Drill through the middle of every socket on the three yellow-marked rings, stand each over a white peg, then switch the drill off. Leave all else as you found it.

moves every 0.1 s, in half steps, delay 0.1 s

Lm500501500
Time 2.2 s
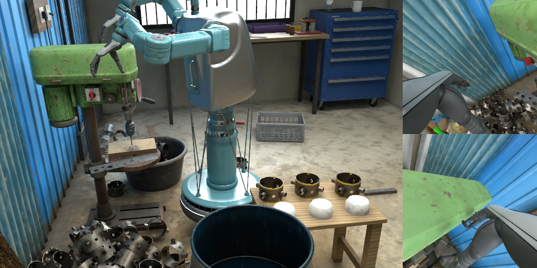C523 R379578752500600500406500467096t515488623i521606624m504606625e442527822 L395594650500600500595500533096t515512623i521394624m504394625e455563597

R492498500497500503500t500506501i500494501m500494500 L496500501501500502500t500494501i500506501m500506500
R480496502493502506500t500511501i500489501m500488500 L491502505503502503500t500489501i500511501m500512500
R457492504486504515500t500511501i500488501m500488500 L480506510508506506500t500489501i500512501m500512500
R433488506474504525500t500512500i500488500m500488500 L469508514512508511500t500488500i500512500m500512500
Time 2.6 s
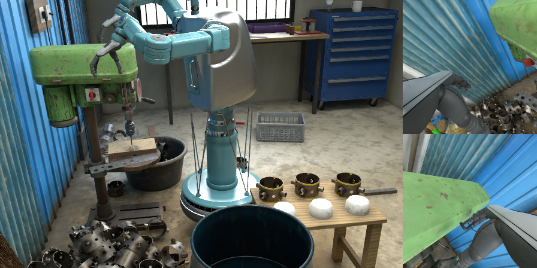C523 R376577752496600497405496468087t515496624i521597626m504598625e442528822 L393595651499600502595501532086t515504624i521403626m504402625e455563597

R412484508465504536500t500512500i500489500m500488500 L460512518515510516500t500488500i500511500m500512500
R400480514457504544500t500512500i500489500m500488500 L453514525518514520500t500488500i500511500m500512500
R405476518452502550500t500502500i500500499m500499500 L450516528521518521500t500488500i500511500m500512500
R419476522451498552500t500513499i500493499m500497499 L450518528521520523500t500489500i500511500m500512500
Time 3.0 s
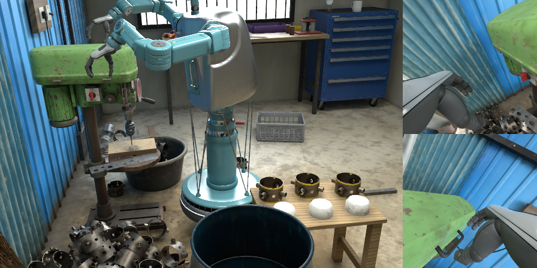C523 R356573754470591471410462476059t515510624i521583626m504584625e440542828 L384597656488598514597509523058t515490624i521417626m504417625e456568597

R446478523455492553500t500501500i500497500m500497500e505674511 L456518526521520521500t500490500i500512500m500512500
R472480525461488551500t500504500i500495500m500495500 L463518522520520517500t500491500i500508500m500510500
R490484530468488547500t500505500i500496500m500498500e530616495 L470518517519518515500t500492500i500506500m500505500
R508488525476488539500t501520497i500488499m500495499e536556502 L478516511516514510500t500496499i500505499m500502499
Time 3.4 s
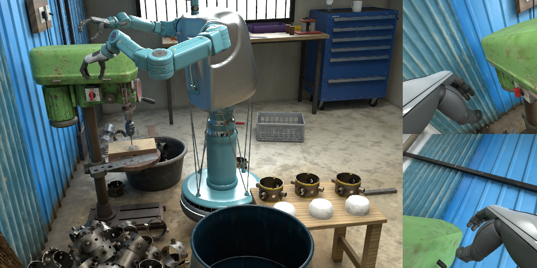C523 R345568757447565446429431487052t515514624i521580625m504581625e441575830 L375600661479593529598518512035t515480625i521429626m504430625e457576597

R521494521484490530500t500499500i500501500m500499500e537508512 L484512503512512507500t500501500i500502500m500501500
R523496520489492526500i500504500 L486510502510510505500t500501500i500501500
R524496516491490526500m500501501 L486512502510510505500t501488497i500508498m500504499
R537496520489486533500 L481512499514514504500t500497500i500501500m500501500
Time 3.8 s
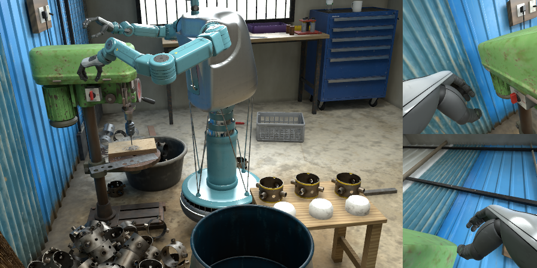C523 R348565762437540433451413493047t515517624i521578625m504579625e449580832 L371603664477588541597523504029t515476624i521433625m504432625e459581596

R569502527491478545500e549510510 L474512489519520501500t500492498i500505499m500503499
R599512531497472551500e561526507 L465504479524522497500t499504502i500496501m500499501
R615524528504470549500e564522506 L458490473525522494500
R618534523511470543500 L459472475525522492500
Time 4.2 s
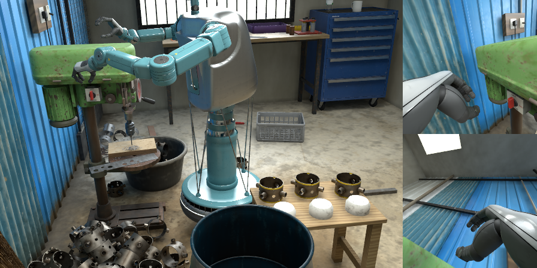C523 R365565767440517422483402491051t515514624i521580625m504580626e459580835 L364605661485581556597523494021t515471624i521436625m504434625e459582597

R616544517518472538500 L462460486524524489500m500499500
R613550514521472535500 L467450502523524487500i500499500
R610558511524472530500e553514495 L475450514523522485500
R603566509526474525500e552520491 L483454520520520483500
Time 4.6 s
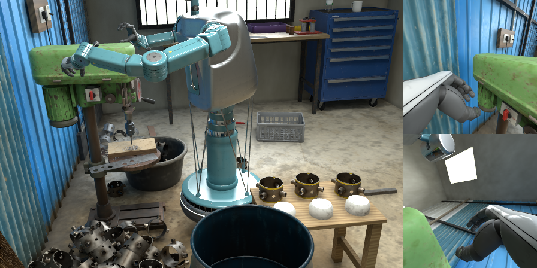C523 R390574771452513413514403478051t515514624i521580625m504580626e473583835 L357595660502570571597516481026t515474625i521433625m504433625e450580606

R598576506530476522500e550524487 L492460521518518484500
R591584504531476520500e541514490 L498470520515512487500
R582590502532476517500e531522486 L500480513510508491500
R570596498533476513500e522518489 L500490506507504494500
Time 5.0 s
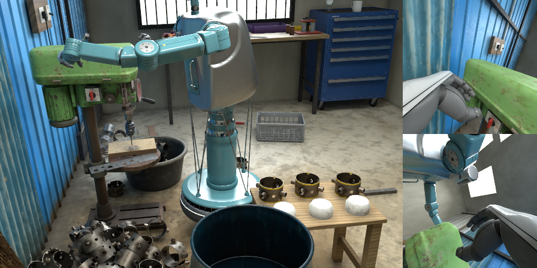C523 R408589772462523410532412464051t515514624i521580625m504580626e484587833 L357588664517561578595510472026t515474625i521433625m504433625e442572619

R553604490534476509500e505508496
R538604482533478507500e484500503
R520594477527480506500e471498507
R506576479522484504500
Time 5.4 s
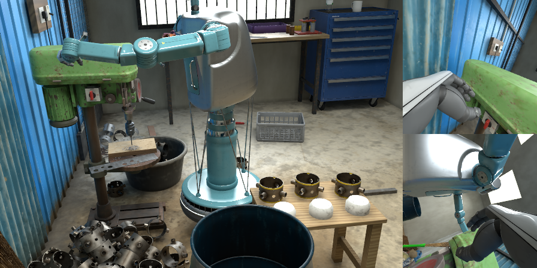C523 R422613770476543413547427450051t515514624i521580625m504580626e486589831 L357586665520558579595508470026t515474625i521433625m504433625e440570622

R499552482515490502500
R497528489508496500500
R498510494
hold
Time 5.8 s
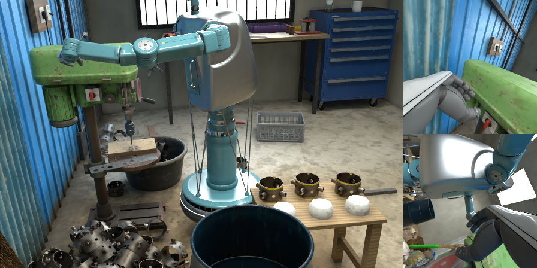C523 R422623767480550416551432447051t515514624i521580625m504580626e480589832 L357586665520558579595508470026t515474625i521433625m504433625e440570621

R500500500
hold
B499497502
B495489509
B489476518
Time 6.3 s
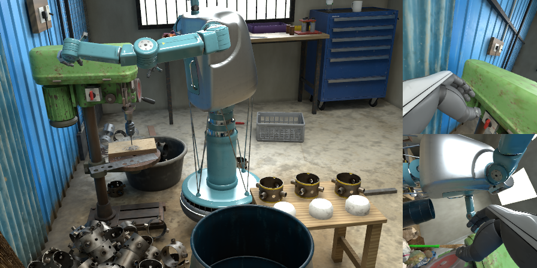C523 R422623767481551416551432447051t515514624i521580625m504580626e479589833 L357586665519558579595508471026t515474625i521433625m504433625e441570622

B483463528
B479453535
B477448539
B476447539
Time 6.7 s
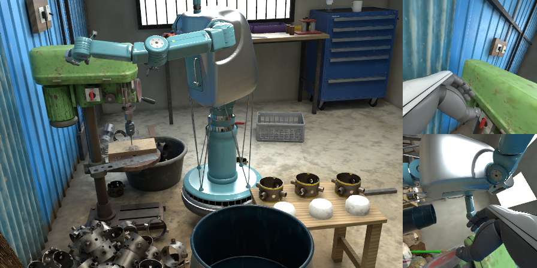C523 R419623777488551415556432452051t515514624i521580625m504580626e471589846 L363586670512558581598508479026t515474625i521433625m504433625e449570632

B478450538
B481457533
B485466526
B490478517
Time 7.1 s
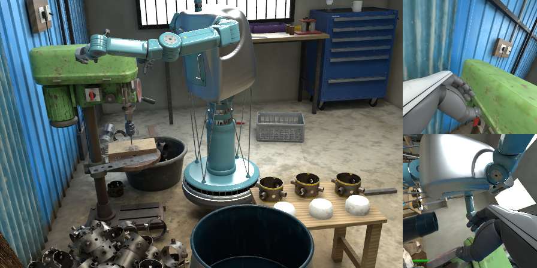C523 R414623788497551414560432458051t515514624i521580625m504580626e458589864 L370586676504558581599508489026t515474625i521433625m504433625e460570649

hold
hold
hold
hold
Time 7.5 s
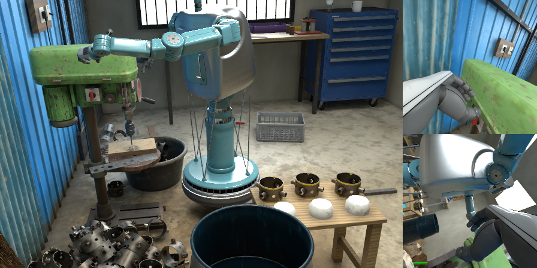C523 R413623791500551414561432460051t515514624i521580625m504580626e454589868 L372586678502558582599508492026t515474625i521433625m504433625e463570654

hold
hold
hold
R500504500 L500504500
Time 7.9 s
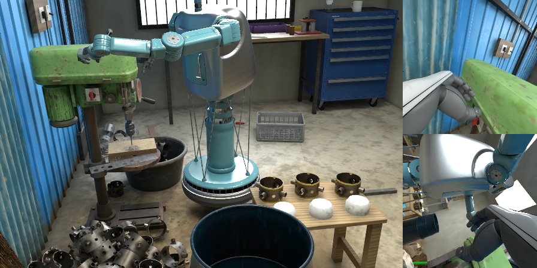C523 R413623791499551414561432460051t515514624i521580625m504580626e454589868 L372586677502558582599508492026t515474625i521433625m504433625e463570653

R500514500e501516498 L498516501e498526499
R499526498e505532494 L498530499e496552493
R498538499e504542493 L498544499501500498500e496572487
R498548499e502546491 L498550499e497578484
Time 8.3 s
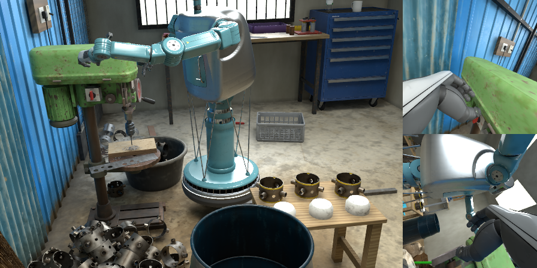C523 R413628791499551414561432459051t515514624i521580625m504580626e454593867 L371591677502558582599508492026t515474625i521433625m504433625e463576653

R500554500501500498500e501550489 L499556498e496582487
R500548500e502544491 L499550498e496576487
R500542500500500500500e502540493 L500544500e496570487
R500540500e502538493 L500542500e496566487
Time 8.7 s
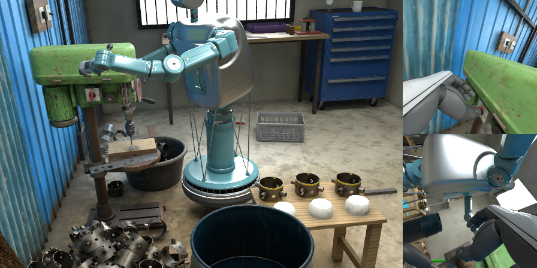C523 R412638791500551414560432459051t515514624i521580625m504580626e455603865 L371602677502558582599507492026t515474625i521433625m504433625e462593650

R500538500e502538493 L500538500e496564487
R500540500e502538491 L500538500e494564487
R500540500e502538491 L501540502e495564489
R500540500e502536491 L500540500e495562489
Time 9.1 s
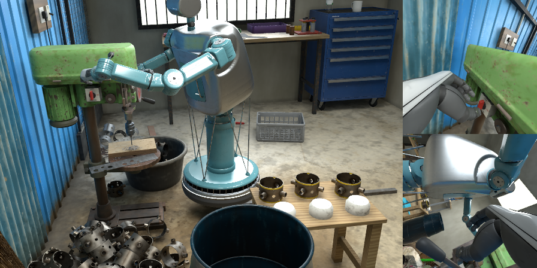C523 R412646791500551414561432459051t515514624i521580625m504580626e455611864 L371610677502558582599507492026t515474625i521433625m504433625e461607647

R500540500e502536491 L500540500e493562490
R500540500e502538491 L500538500e493564490
R500542500e502540491 L501540502e491566492
R500540500e503538491 L502536501e491564492
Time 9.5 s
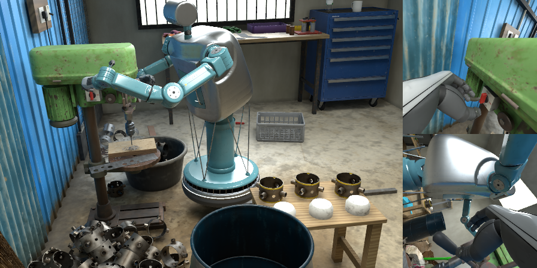C523 R412656791500551414561432459051t515514624i521580625m504580626e455619862 L371620677502558582599507492026t515474625i521433625m504433625e460621645

R500532500e505536490 L502530501e489560493
R502520501e506528492 L502516501501500502500e490546495
R502508501499500502500 Le494522500
L502496501
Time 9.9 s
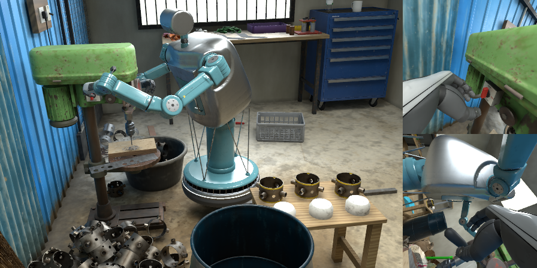C523 R413662791500551414561432459051t515514624i521580625m504580626e456626860 L371625677502557582599508492026t515474625i521433625m504433625e458633643

hold
hold
hold
R503506495 L492504509499500498500
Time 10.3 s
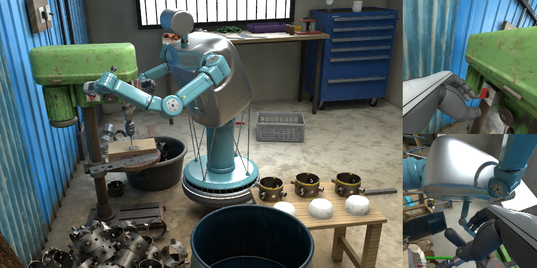C523 R413661791499551414562432460051t515514624i521580625m504580626e457627860 L372624677502557582599508492026t515474625i521433625m504433625e458634643

R505512490 L481506520499500496500
R509520483499500498500 L463510538498502494500
R513526473 L451512552500502492500
R510528465 L445516560499502490500
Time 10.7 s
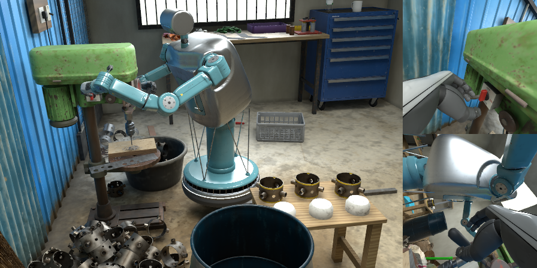C523 R414664788500550414561432460051t515514624i521580625m504580626e457628859 L366626683504558582599505491026t515474625i521433625m504433625e454631646

R509528462500502500500 L451518561498502492500
R504528459 L466518552498500494500e476476526
R500526458 L482520539e492490507
R499522463 L494518527e502502499
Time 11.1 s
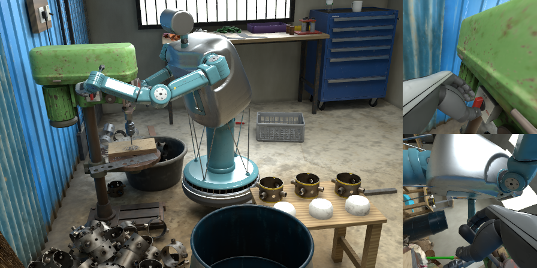C523 R416671780499550414561432459051t515514624i521580625m504580626e456632858 L358629695509558581599499490026t515474625i521433625m504433625e446624655

R499518469 L500514521t500495499i500502500m500503500e504508499
R500514479 L502510514t500493499i500504500m500505500e503506497
R500508487t500504500i500498501m500497500 L500508508i500504500m500505500e503502495
R500504494t500506500i500496501m500495500 Lt500496500i500499500m500505500
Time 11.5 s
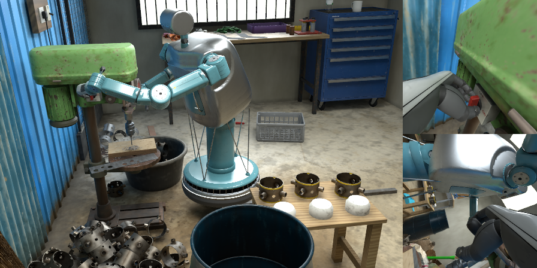C523 R416674774499550414561432459051t515514624i521580625m504579626e453636856 L357632699508558581600499491019t515469624i521435625m504436625e447625655

Ri500495500m500495500 Lt500497500m500505500
Rt500505500i500494500m500495500 Lt500497500m500505500
Rt500504500i500494500m500495500 Lt500497500m500505500
Rt500504500i500495500m500495500 Lt500497500m500500499
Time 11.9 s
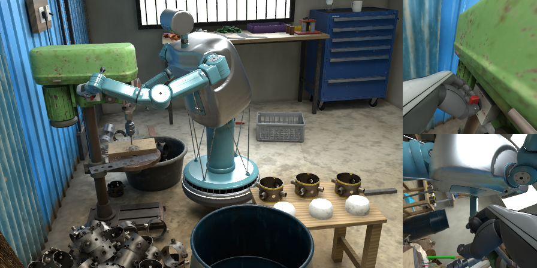C523 R416674773499550414561432459038t515520624i521574626m504573626e453636856 L357632699508558581600499491013t515465624i521434625m504441626e447625654

Rt500504500i500494500m500494500 Lt500501500m500501499
Rt500504500i500494500m500494500 Lt501495498i500503499m500503498
Rt500504500i500494500m500494500
Rt500504500i500494500m500494500
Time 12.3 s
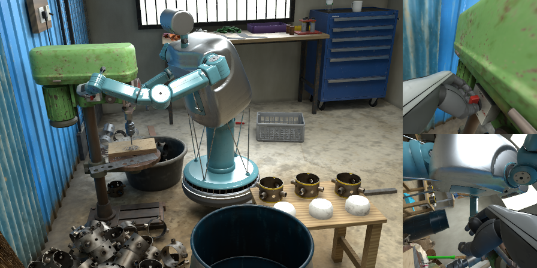C523 R416674773499550414561432459028t515524624i521567626m504567626e453636856 L357632699508558581600499491012t515465624i521434625m504441625e447625654

Rt500505500i500494500m500494500 Lt500495499i500503500
Rt500505500i500494500m500494500 Lt500494498m500504499
Rt500505500i500494500m500494500 Lt500493498i500504499
Rt500505500i500494500m500494500 Lt501492498i500505499
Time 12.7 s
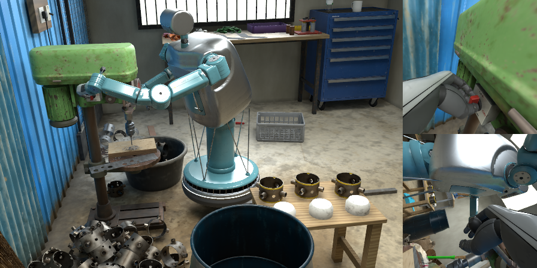C523 R416674773499550414561432459014t516530625i521559626m504559626e453636856 L357632699508558581600499491010t515464624i521435625m504442625e447625654

Rt500505500i500494500m500494500 Lt501491497m500505498
Rt499505500i500494500m500494500 Lt501490497i499506499
Rt499505500 Lt501488496i499507498m501506497
Rt500505500i500498499
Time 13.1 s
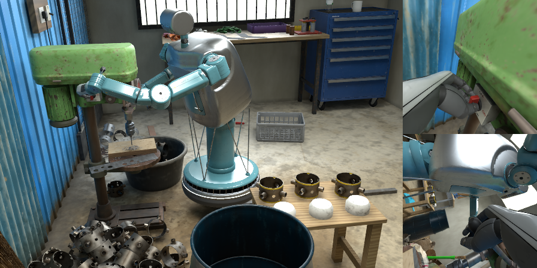C523 R416674773499550414561432459003t515536625i521555627m504552626e453636856 L357632699508558581600500491010t515464624i521436625m504442625e447625654

Rt500506500 Lt501487495i500508498m501507497
Rt500502499i500494498m500499499 Lt501486495
Rt501512495i499487495m500495497 Lt501485494i500509497m500507497
Rt503526487i497478490m501490495 Lt501484494
Rt506538477i496471484m501487492 L501502504499502502500
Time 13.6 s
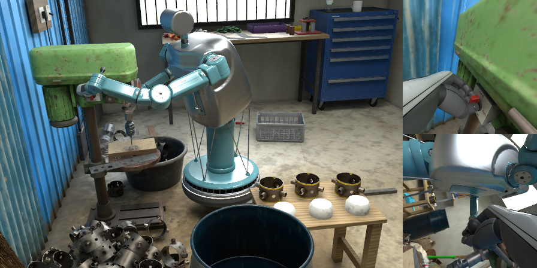C523 R416674773498551414561432459000t515539625i522552626m504550625e453636856 L357632699508558581600500491009t515463624i521436625m505442625e447625654

L505502503500502521500t501482493i500511497m500508496
Rt506535479m500489493 L511502503501502544500
Rt507533481 L516504504501502566500t501481492i500512496m500509496
L518506503500502584500t500481492i500514495
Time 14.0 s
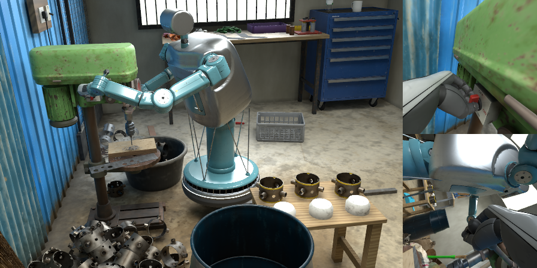C523 R416675772498551414560432459000t514545622i522548625m504546623e453636856 L357632699502559581599510491008t516462623i521436625m504443625e450631653

Rt507533480 L518508505499502588500i500516495m501510496
L516510506501504585500t498483493i500517495m501511495
Ri496473484 L517512507500504584500t497484493i500519494m501511494e521552548
L515514508500504584500t496484493i500520493m500512493e508530539
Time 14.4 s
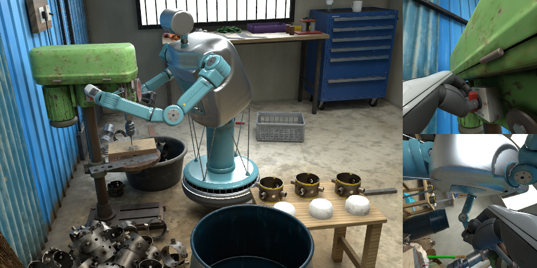C523 R416675772499551414560432459000t514544622i522548625m504546623e453636856 L359633699469550581577563491005t519458622i521434625m504442626e459650659

L512516507498504578500t497483492i499520493e491508532
L511516507497504568500t498482491i499521492m501514492e478488525
L508514506499502551500t499489496i500512497m501508497e477480515
L506510505497502526500t501499500i501501500m501501500
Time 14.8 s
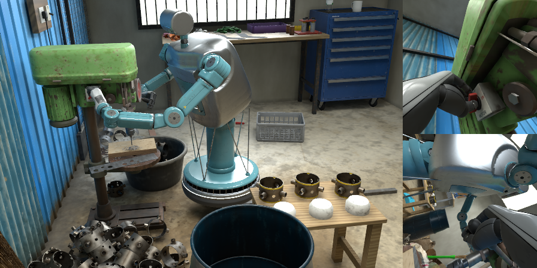C523 R416675773498551414560432459000t514545622i522548625m504546623e453636856 L360634699447523582529595492005t517458622i520434625m503442626e458652666

L506508505t501501500i501499500m500499500
Lt501502500i501498500m500499499
Lt501502500i500497500m500500499
Lt501501499i500497500m501500498
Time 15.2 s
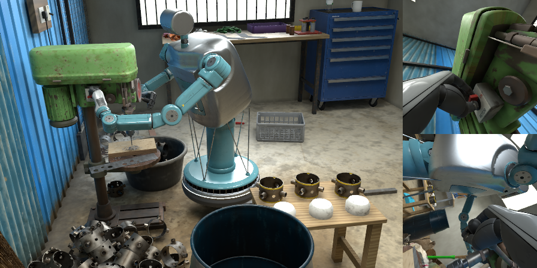C523 R416674773499551414560432459000t514545622i522548625m504546623e453636856 L361635699445514582512599491011t517461623i521433625m503437627e456650667

L499502504t500509500i500493500m501494498
Ri496473484 Lt499512501i500492500m501494498
Rt508533481 Lt498510501i500493500
Li500494500m500499500
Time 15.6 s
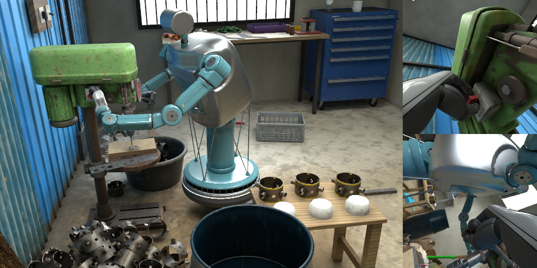C523 R416674773499551414560432459000t514545622i522548625m504546623e453636856 L361635699445515582513599491023t517468623i521428625m504433625e456650667

Lt499502501m500501501
Li501497501
L503498497m500501500e505500490
L509496489e511504482
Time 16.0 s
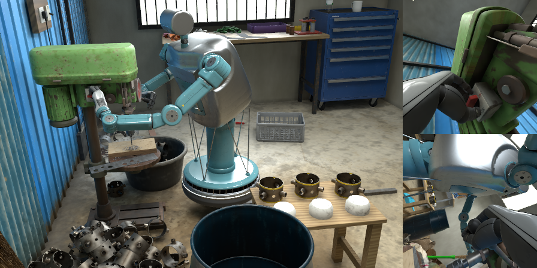C523 R416674773499551414560432459000t514545622i522548625m504546623e453636856 L360635699445515582513599490031t515474624i521424625m504432626e456650667

L515496479e517506474
L520496469i500503500e522508468
L523494466i500506500e523508472
L520494471i500507500e521508479
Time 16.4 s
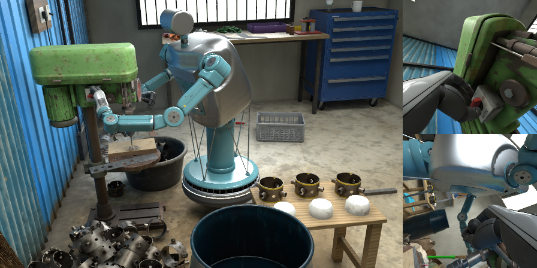C523 R416674773499551414560432459000t514545622i522548625m504546623e453636856 L363634695445515582513599490031t515474625i522423626m504432625e460651661

L515496479i500506500
L507498489i500505500
hold
Ri496472483
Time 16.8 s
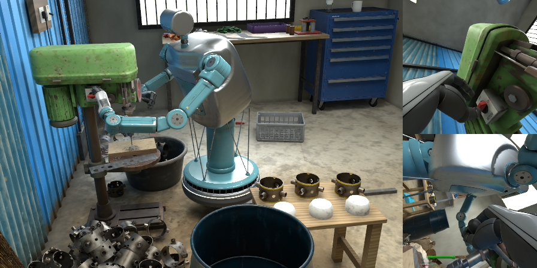C523 R416674773499551414560432459000t514545622i522548625m504546623e453636856 L367634690445515582513599490027t515474625i522430626m504432625e463653658

Rt509533480
hold
hold
hold
